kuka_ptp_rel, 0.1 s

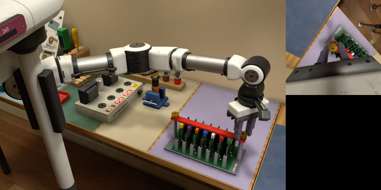R joints 52 89 82 56 95 96 34, 360 -657 128, 0 0 -100, -63 78 0, 32. Torso joints 637. Base. Camera -398 -576 751, 80 25 -55, 27 -96 -4

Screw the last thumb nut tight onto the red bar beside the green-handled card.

PTP_REL {A1 -0.01, A2 0.02, A3 -0.08, A4 0.08, A5 0.03, A6 0.08, A7 -13.23}
